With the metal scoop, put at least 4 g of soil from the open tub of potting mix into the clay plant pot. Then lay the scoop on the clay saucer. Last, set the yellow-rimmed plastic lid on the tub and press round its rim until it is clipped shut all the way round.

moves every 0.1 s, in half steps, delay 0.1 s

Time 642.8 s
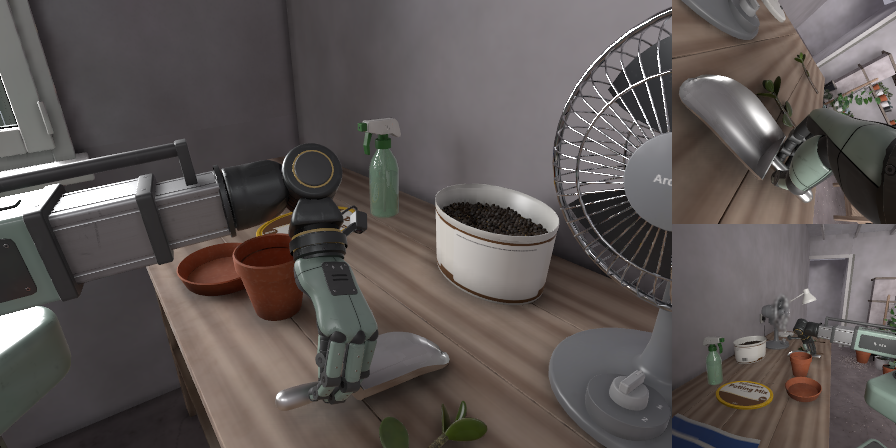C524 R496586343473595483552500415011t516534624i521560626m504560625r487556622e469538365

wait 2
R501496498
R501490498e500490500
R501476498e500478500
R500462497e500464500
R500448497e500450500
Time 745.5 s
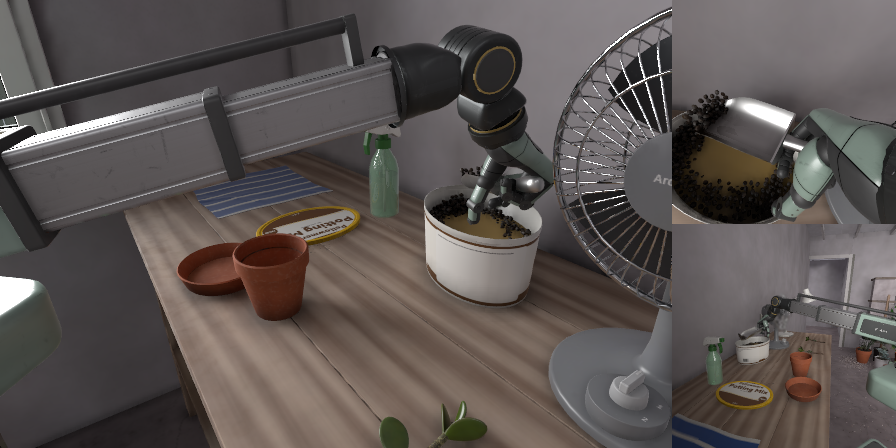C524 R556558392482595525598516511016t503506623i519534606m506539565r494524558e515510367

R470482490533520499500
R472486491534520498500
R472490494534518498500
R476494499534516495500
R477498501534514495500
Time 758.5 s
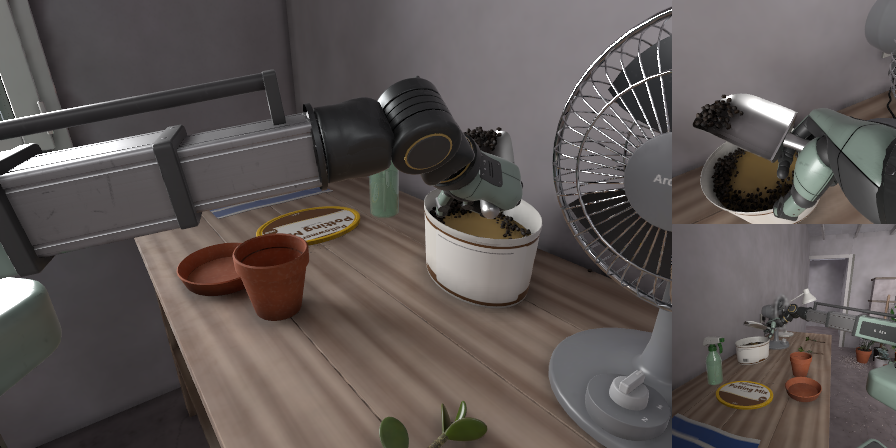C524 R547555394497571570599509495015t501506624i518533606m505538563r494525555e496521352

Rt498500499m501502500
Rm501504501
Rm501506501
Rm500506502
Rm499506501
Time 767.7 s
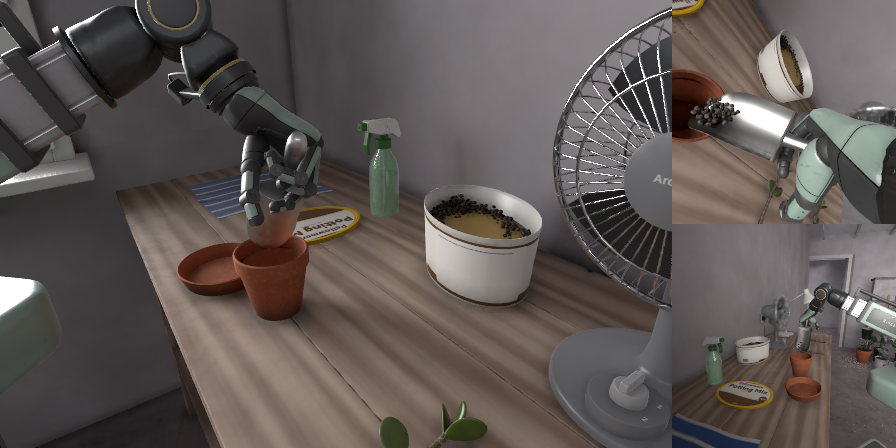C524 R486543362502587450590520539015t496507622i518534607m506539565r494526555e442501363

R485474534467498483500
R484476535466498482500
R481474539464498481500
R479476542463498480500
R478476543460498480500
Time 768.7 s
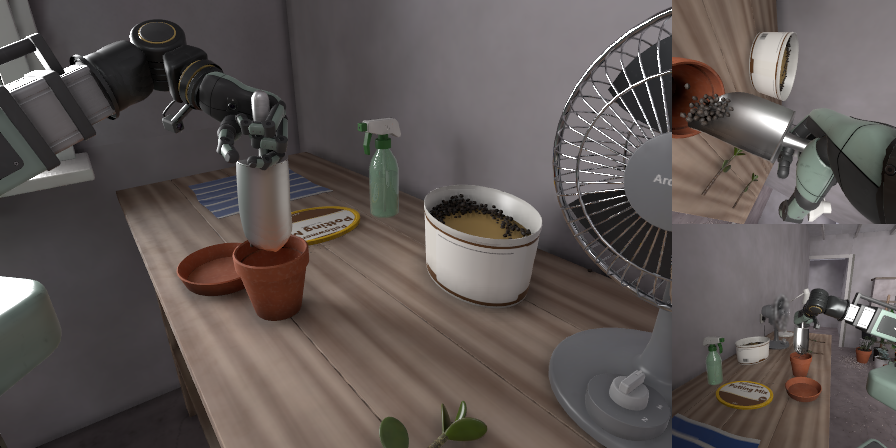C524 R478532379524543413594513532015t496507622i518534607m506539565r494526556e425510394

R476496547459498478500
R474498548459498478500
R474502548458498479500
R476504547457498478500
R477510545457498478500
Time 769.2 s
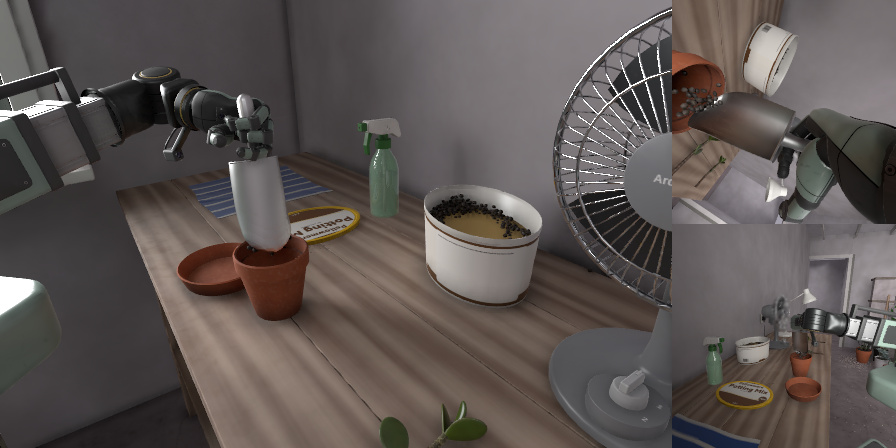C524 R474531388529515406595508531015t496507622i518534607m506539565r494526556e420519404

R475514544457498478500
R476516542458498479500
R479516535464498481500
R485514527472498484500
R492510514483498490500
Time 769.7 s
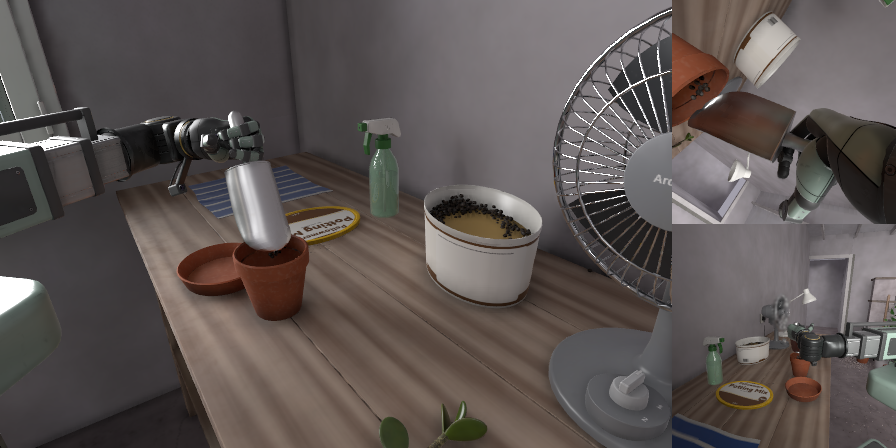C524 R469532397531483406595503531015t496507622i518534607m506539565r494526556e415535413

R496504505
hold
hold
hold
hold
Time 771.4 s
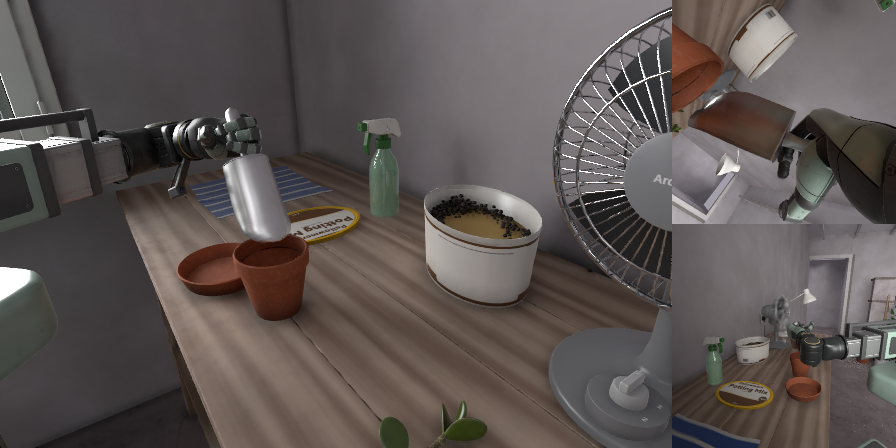C524 R468528398531476408595502531015t496507622i518534607m506539565r494526556e415536414

R502432497e500436500
R501438496e500440500
R501442496e500444500
R500446497e500446500
R501444498e502446501
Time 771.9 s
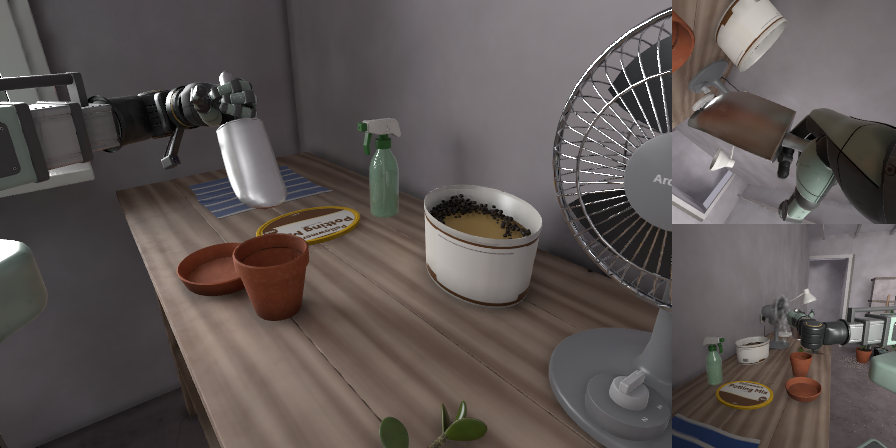C524 R468516398531477408595502531015t496507622i518534607m506539565r494526556e415523414

R501446498e502448501
R502448497e502450501
R502452497e500454500
R502456497e500456500
R502464497e500462500
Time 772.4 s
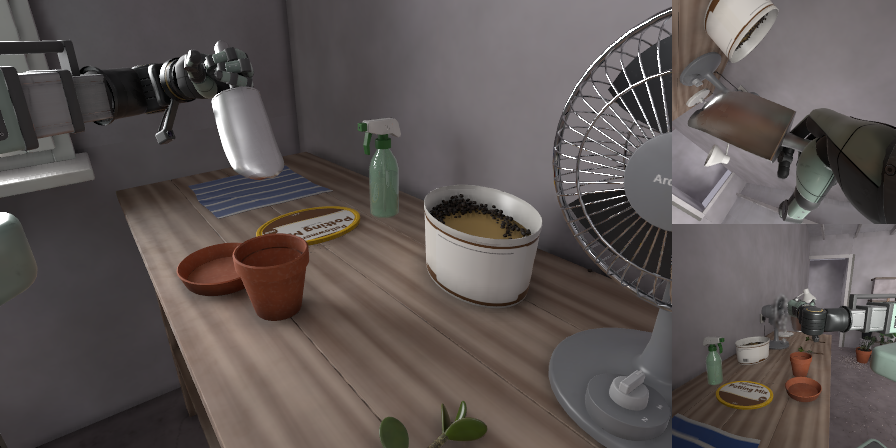C524 R468505398531476408595502531015t496507622i518534607m506539565r494526556e415511414

hold
hold
hold
hold
R503494492506494509500
R508494489513488520500
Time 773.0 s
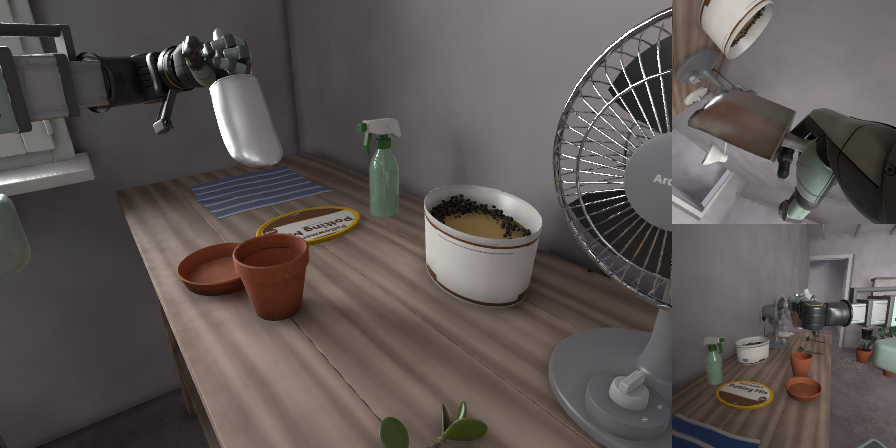C524 R468502398531476408595502531015t496507622i518534607m506539565r494526556e415508414

R517492480522476534500
R523494475531468543500
R531498471536462549500
R537504473539460551500
R543510475538460553500
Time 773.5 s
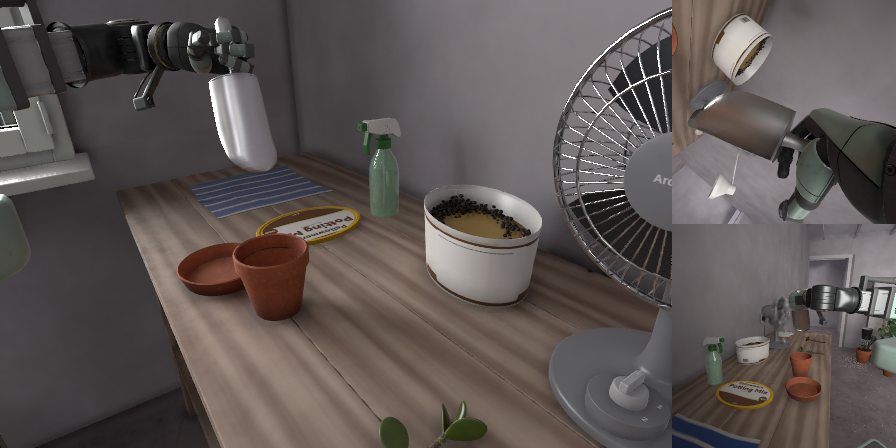C524 R472502395547498412587516546015t496507622i518534607m506539565r494526556e413497405

R545516479538460553500
R547524483538460553500
R550532487540458554500
R549542494540458554500
R547550500538458556500
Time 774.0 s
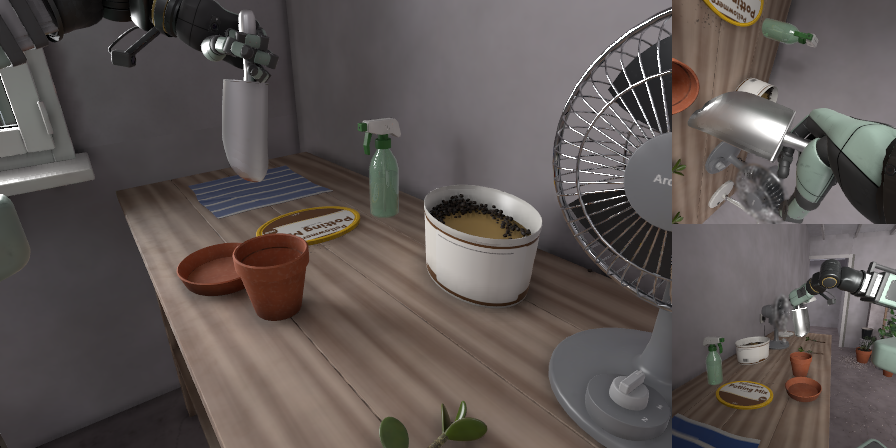C524 R482508392561540432562529573015t496507622i518534607m506539565r494526556e419483387

R543558509536460556500
R537568517533460557500
R529578529529458559500
R518588536528458560500
R504596548522456561500
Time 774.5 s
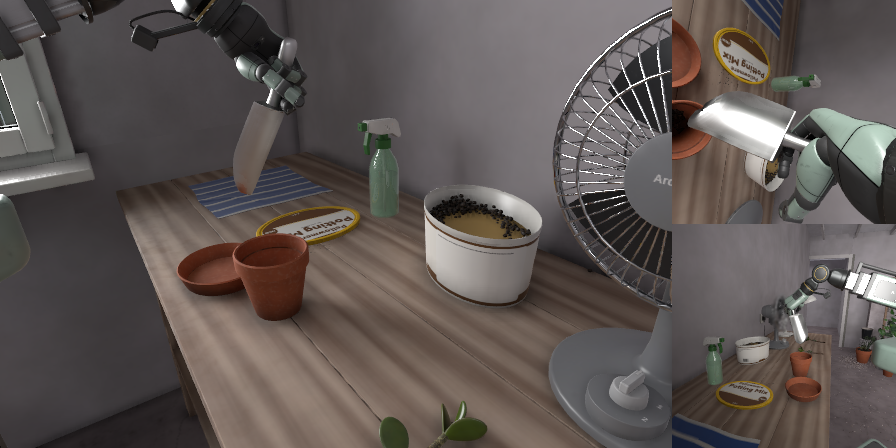C524 R490522395554575462527527592015t496507622i518534607m506539565r494526556e438481375

R486606559516456562500
R464618573508454563500
R442628582501454563500
R423636587496452562500
R415642584493454560500
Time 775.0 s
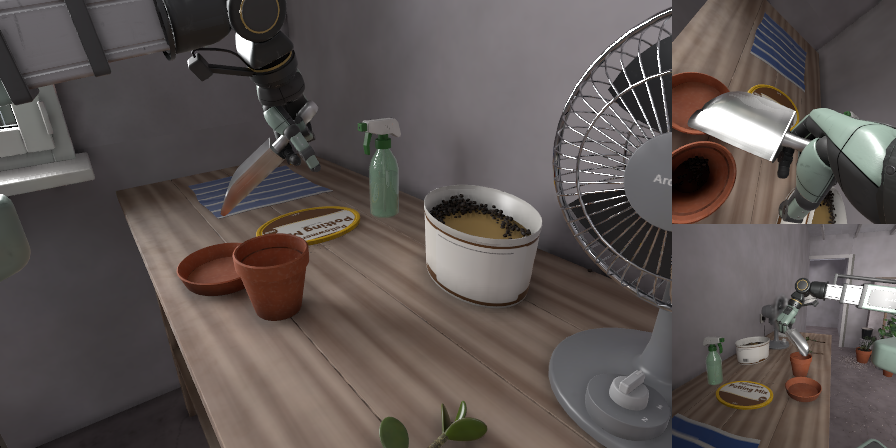C524 R484548410522596483484521596015t496507622i518534607m506539565r494526556e460496382

R426646570491460553500
R445646551490470544500
R465626531491480533500
R481598516493490522500
R491558506
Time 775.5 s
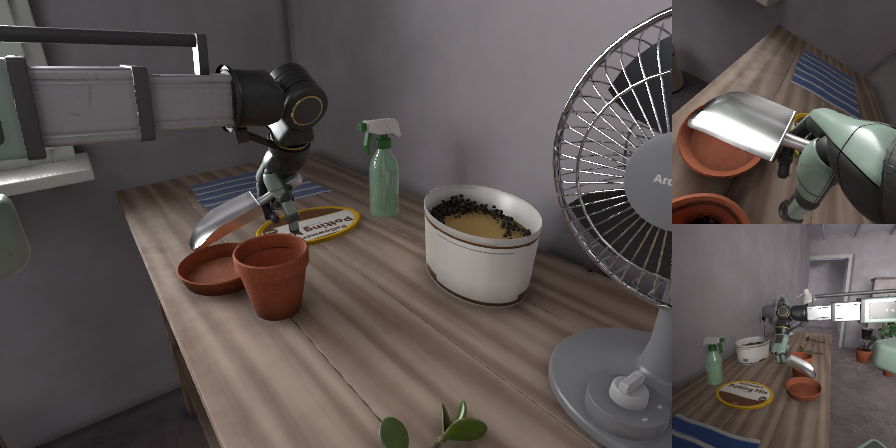C524 R471576422496598479456517588015t496507622i518534607m506539565r494526556e469520396

R497528500498498506500
hold
hold
hold
hold
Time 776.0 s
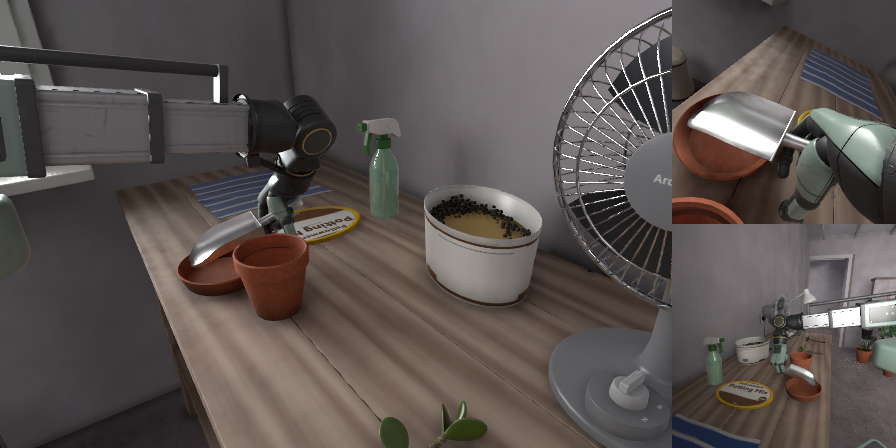C524 R470581422493597478454516587015t496507622i518534607m506539565r494526556e470524397

hold
R500496500
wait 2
R494508501
R490518500501500498500
R487530500
R490532500
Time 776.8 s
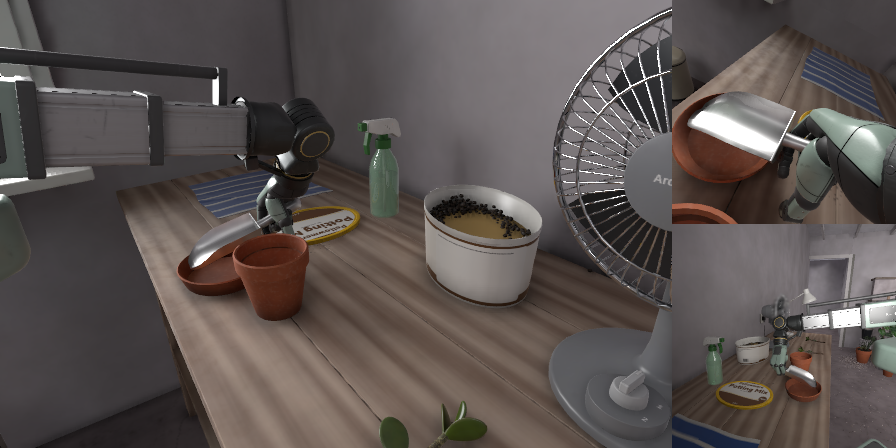C524 R469584423493597478454516587015t496507622i518534607m506539565r494526556e468526397

R496524499
R498512499
hold
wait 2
R501500498
R501502498
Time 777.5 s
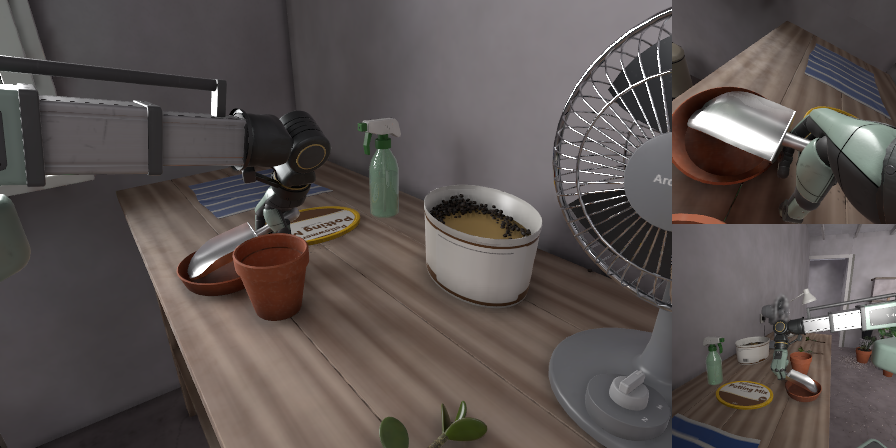C524 R468587423493597478454516587015t496507622i518534607m506539565r494526556e467528398

R501506498
R500508497
R500510497
R500510497
R501508498
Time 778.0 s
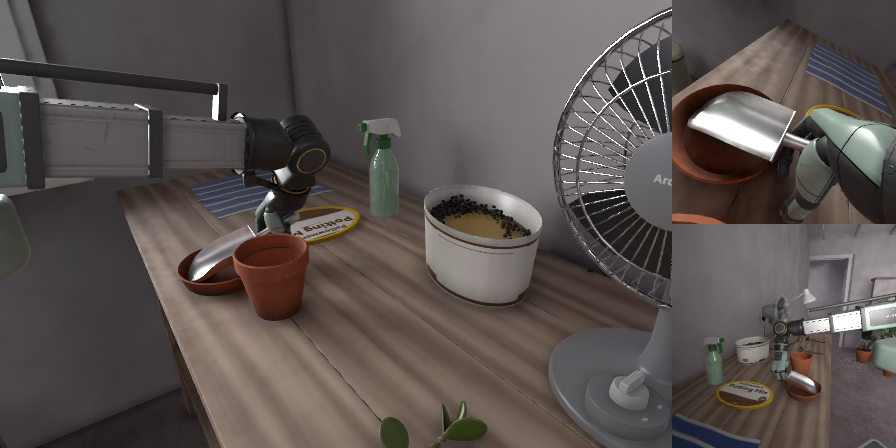C524 R468589423493597478454516588015t496507622i518534607m506539565r494526556e467530398

R501508498
Rt498501500m499502498
Rm499503496
hold
hold
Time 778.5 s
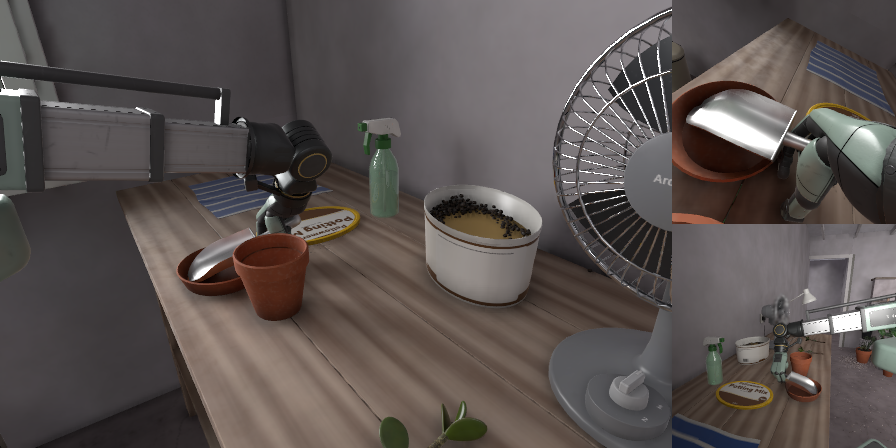C524 R468591423493597478454516587013t494508622i517533606m505538563r494526555e468531398

Ri502503505m500498506r500498507
Rm500501510r500500512
Rt500499500i502505506m501501510r499500512
Ri502505506m501502511r499501512
Ri502505505m501503511r498502512
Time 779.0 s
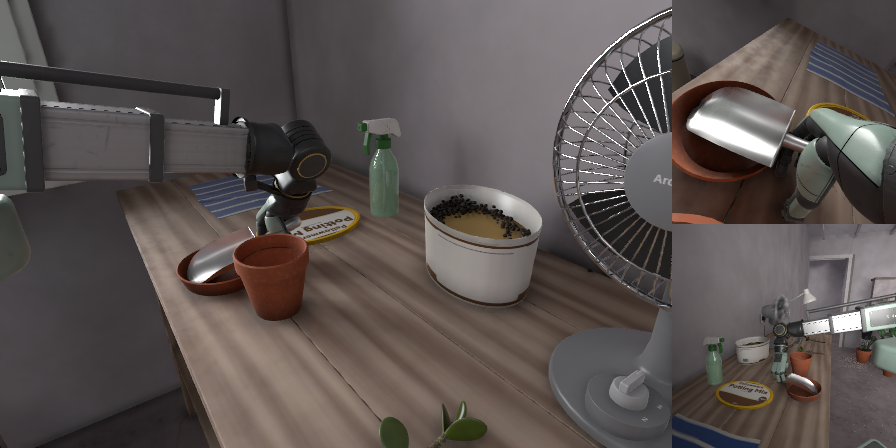C524 R468591423493597478454516588015t494507622i519537612m506538573r493525568e468531398

Ri501504504m500504511r499503512
R500500497i500501501m500500507r500502509
Ri499498498m499497503r500501507
Rt500499500m499496503r499503509
R501498498t500498500m500498504r498505511
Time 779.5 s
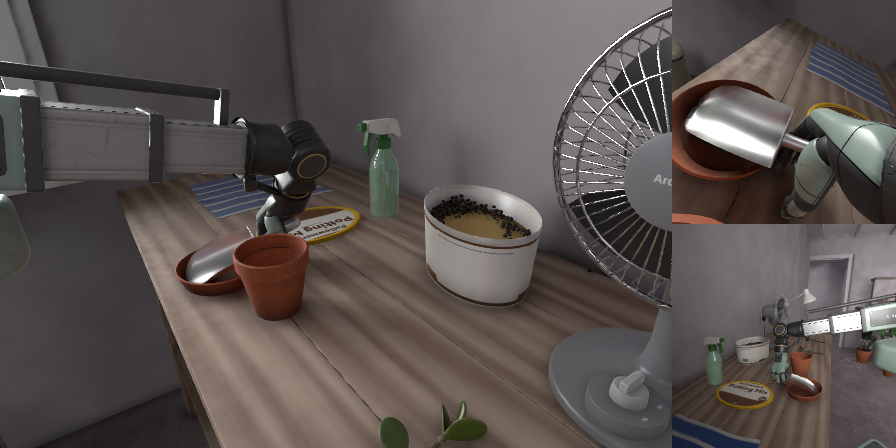C524 R468591423493597478454516587017t494507622i520540615m506538586r492527584e468531398

Ri500500499m500499505r499506510
Rm500500505r499505509
Rm500500506r499503507
Rm500500505r499502506
R503496500505500496500m500500505r500501503
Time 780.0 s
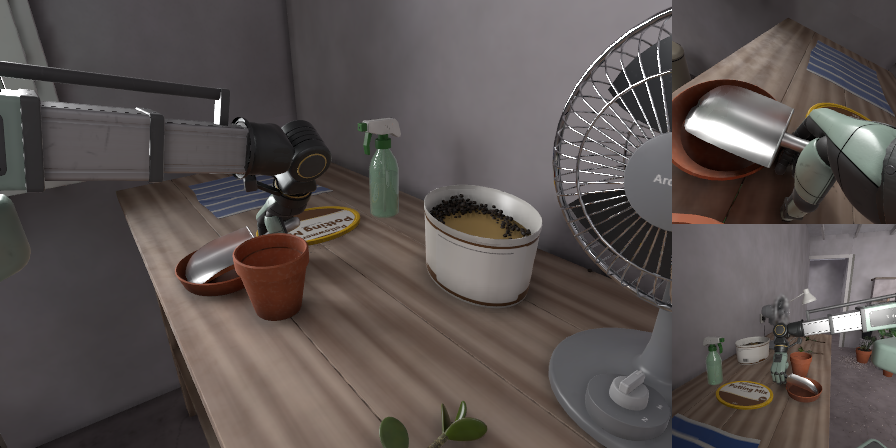C524 R468591423493597478454516587018t493505622i520539614m506537595r490535600e468531398

R508494503513500490500m500500505
R512490507520502483500m500500505
R514488508525502479500m500501505
R512490507523502482500m500501504
hold
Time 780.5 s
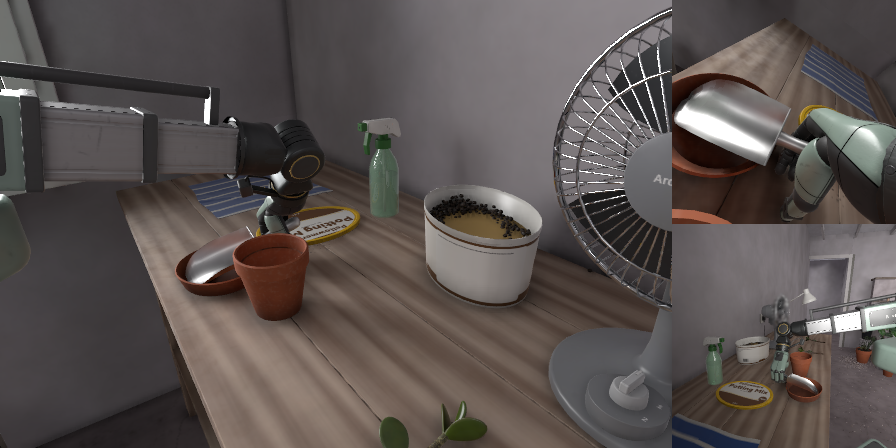C524 R470590425502599489456511589018t494505622i520539614m506537603r490535602e465530395

R504496501
hold
hold
hold
Ri501515508m499511510r498512510
Ri500515508m499512510r499512510
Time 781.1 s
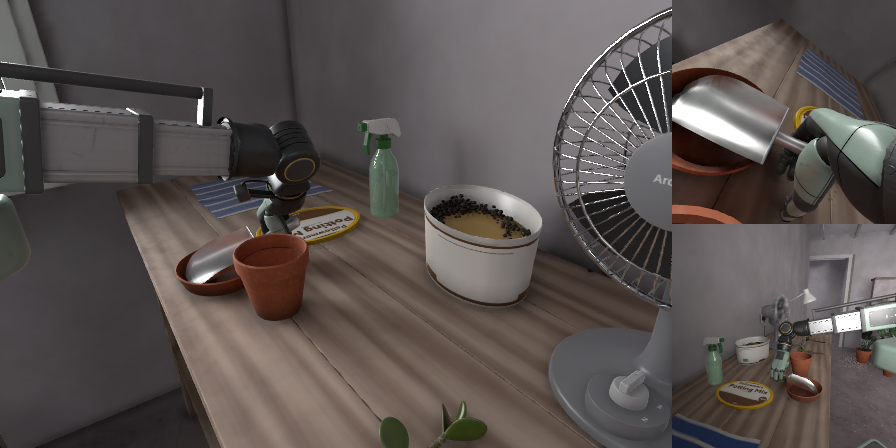C524 R471589426505600493457508590019t494505622i520540614m506538605r490536602e464530392

Ri500516507m499513510r499513509
Ri500517505m500515509r500515508
Ri500516504m500515508r500515507
Ri501515503m500516507r500516506
Ri501514501m500515504r499516505
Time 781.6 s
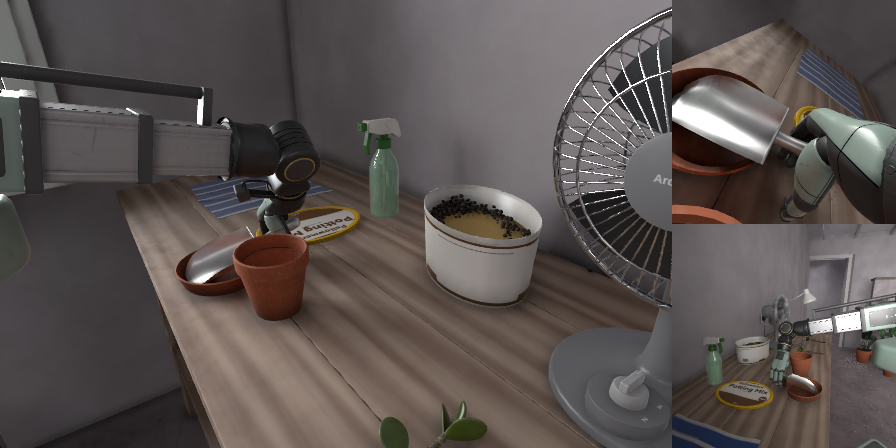C524 R471589426505600493457508590044t494505622i520567625m505562622r489560618e464530392

Ri501514501m500514503r499516503
Ri500515500m499513501r499515501
Ri500515500m499511500r499513500
R501502498i500515499
Ri500515499
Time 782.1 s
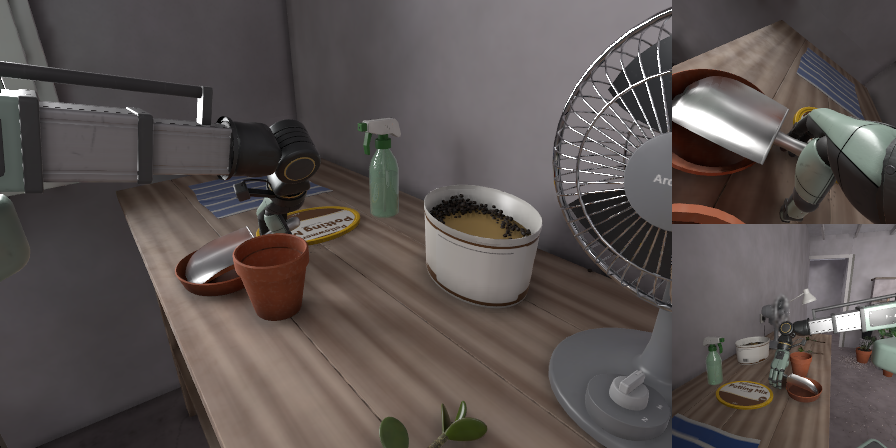C524 R471589425505600493457508590064t494505622i521583626m504583626r488584622e464530392

Ri500514498
Ri500508498
R500490500t521499503i500493501m500499500r500498500
R500470500t521502503
R499436502t516501501i500490501
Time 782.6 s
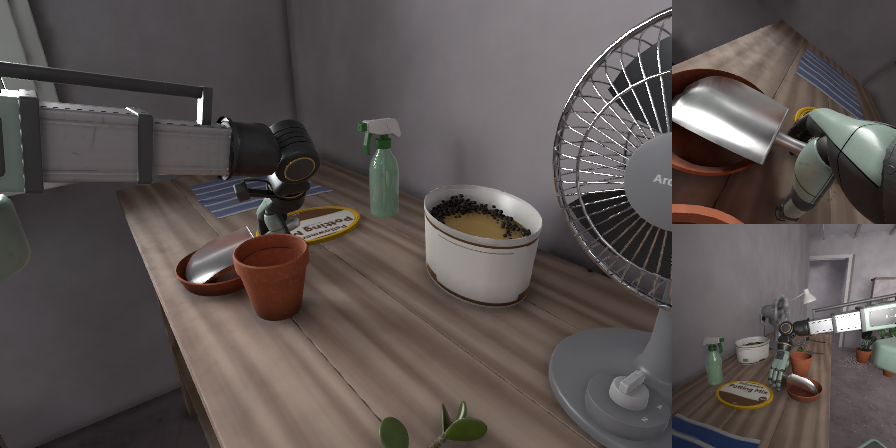C524 R471588426505600493457508590069t505504624i521592625m504584625r487585622e464530392

R498402503t505503500
R494388511498490499500t501505500i500496500
R489396522497474498500t501510500i500496500m500497500
R484422535494456495500t500501500i500499500m500499500
R480454547489442494500t500499500
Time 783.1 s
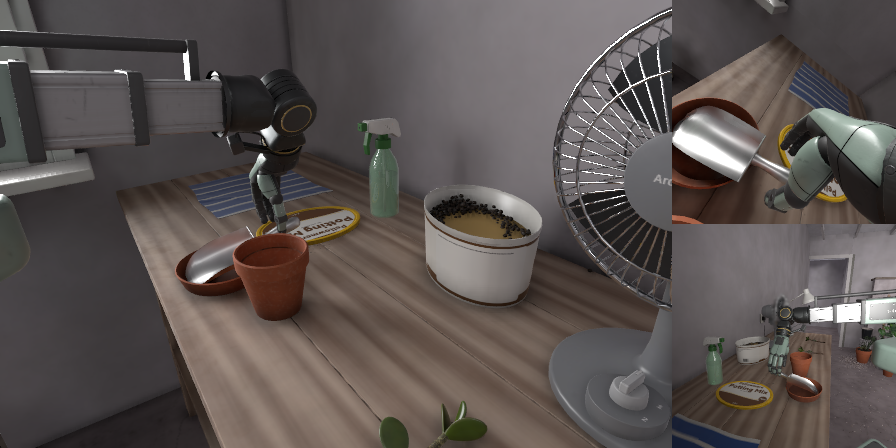C524 R470569429507599492447510584055t515512624i521583625m504582625r487584622e463513397

R478478553487434490500t500498500m500501500
R476492557487430490500
R474498555488428489500
R473502557491426488500
R474510558492426487500
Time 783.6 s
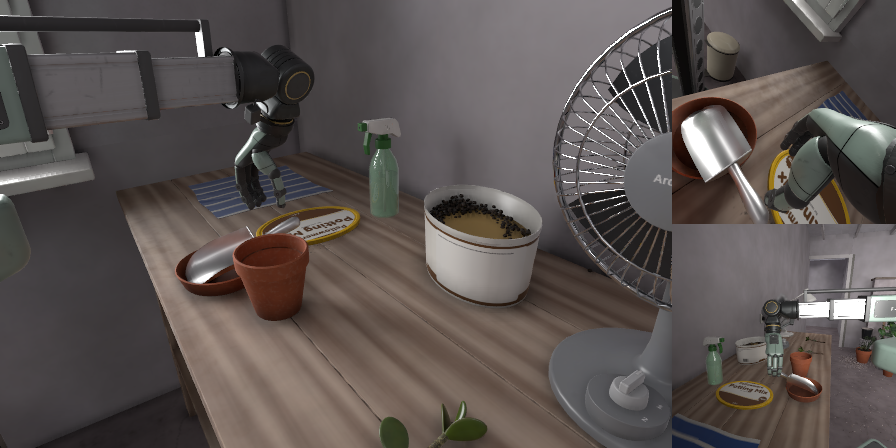C524 R466566439518598490418520554058t515510624i521584625m504583625r487584622e463510413

R476518557494426488500
R476532552496426492500
R480544547498426496500
R482548541500432497500
R485546534500444500500
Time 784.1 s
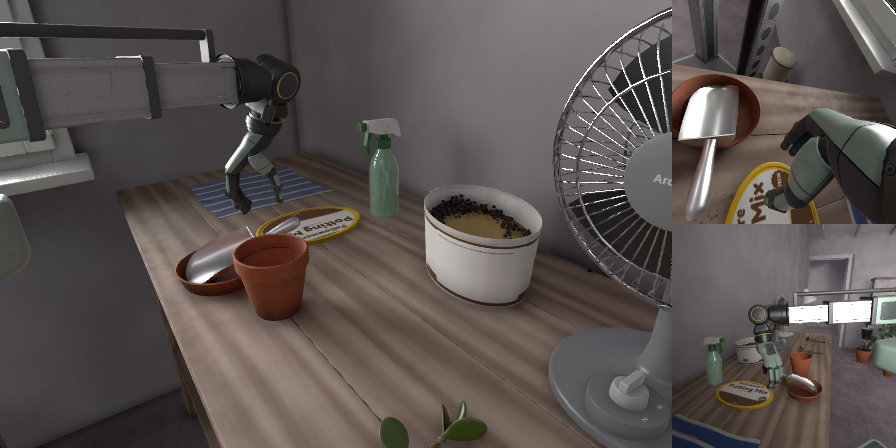C524 R461572450527596499404527506058t515510624i521584625m504583625r487584622e458512432

R489532522500460500500
R496518509
hold
R500500500
hold
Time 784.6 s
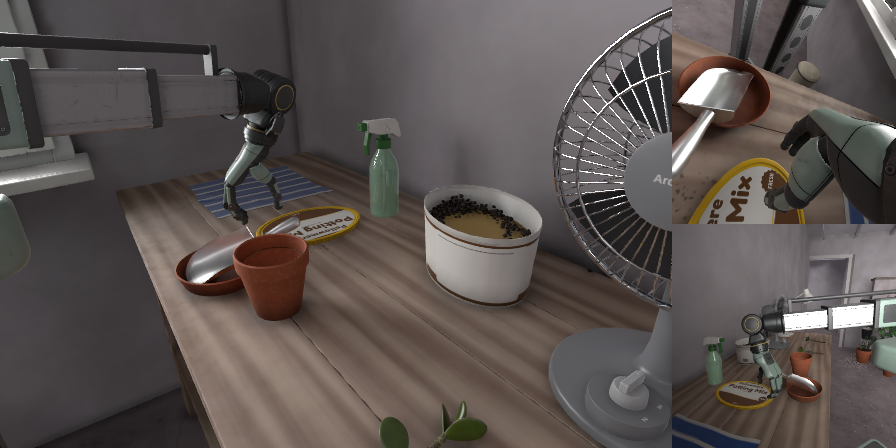C524 R460578454527596505405528484058t515510624i521584625m504583625r487584622e456518440

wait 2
R501508498
R501520498
R501538498
R504548498500502500500
R513546502
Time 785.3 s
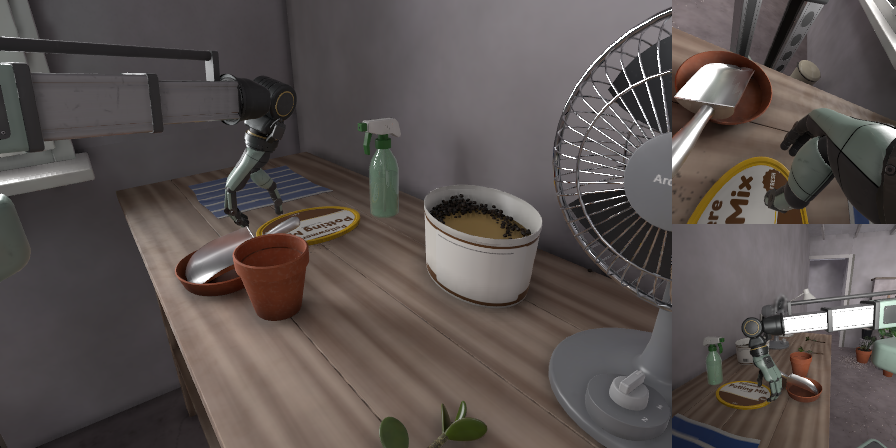C524 R460581455527596505405528484058t515510624i521584625m504583625r487584622e456520440

R527534507
R539518511
R543508512
R539502511
R533502509i500499500
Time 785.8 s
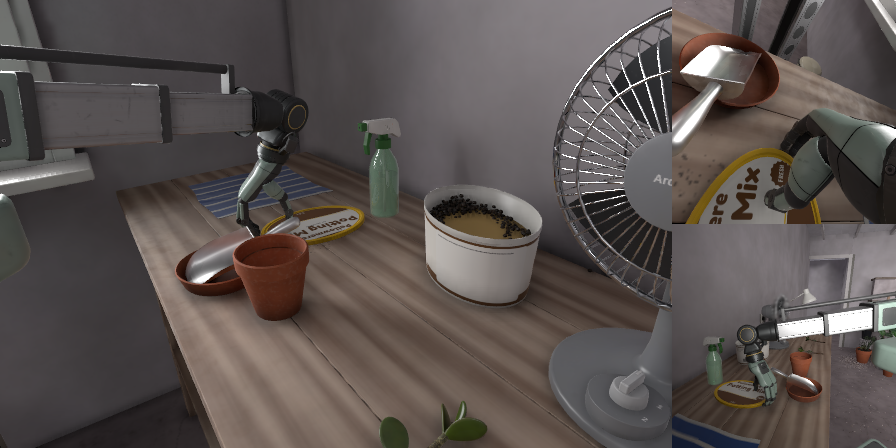C524 R465587457527596504405527485058t515510624i521584625m504583625r487584622e461526443

R522502507
Ri500498500
hold
hold
hold
R501482498503500482500i500498501
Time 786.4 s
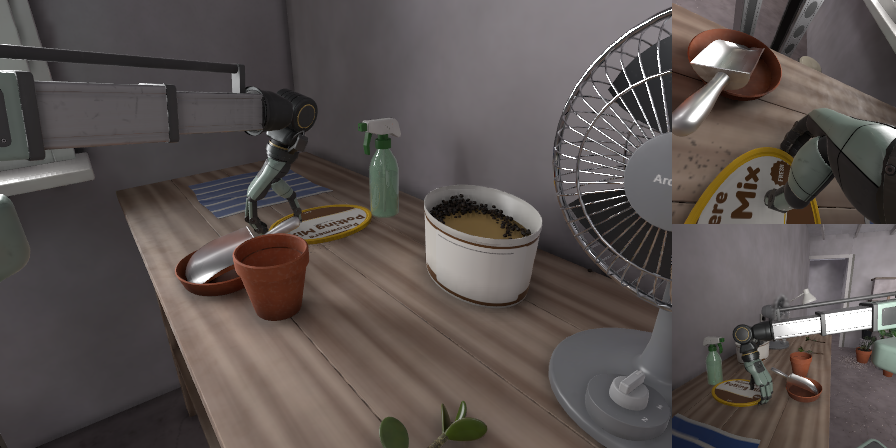C524 R468587458527596504405527485058t515510624i521584625m504583625r487584622e465527444

R500466497507500468500
R495452496508500456500
R492448497508500452500i500500499
R493452500508500449500
R493456500508500449500i500501500
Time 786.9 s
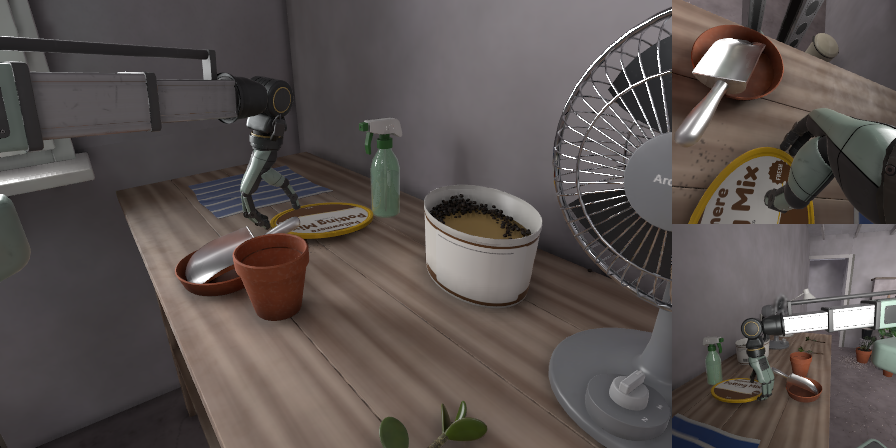C524 R469580458548587507414549487058t515510624i521582625m504584625r487584622e455520442

R494458498508500449500
R494460498508500452500
R494462498508500452500
R496464499508500452500
R496466499508500452500
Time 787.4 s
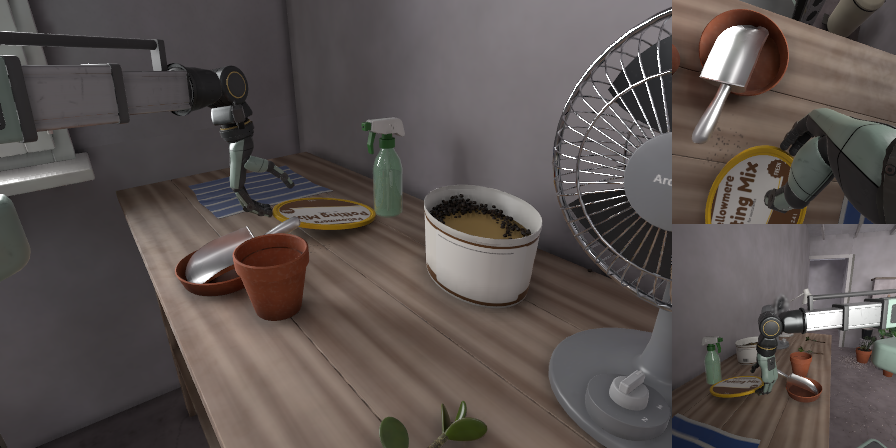C524 R468572458575565511435576490058t515510624i521583626m504584625r487584622e436515438

R494470501507500450500
R496472499507500450500
R496474499508500449500
R497474500510498450500
R497476500510498450500
